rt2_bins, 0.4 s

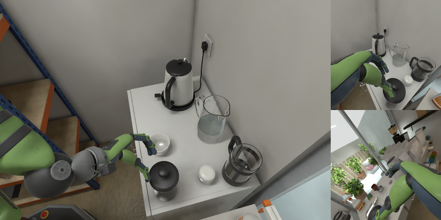R 477 -20 416, 34 82 -45, 93 -37 2, 118, tips 15 -28 141, 23 110 144, 6 110 144. L 448 569 253, 49 22 -84, 41 -91 0, 59, tips 15 -4 146, 23 -78 144, 6 -78 144. Camera 612 435 752, -35 51 -79, 85 52 -4

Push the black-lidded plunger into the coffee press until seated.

0 128 128 128 128 128 128 0 128 128 128 128 128 128 128 128 128 143 135 102 128 128 128 167 128 121 130 128 134 128 128 133 128
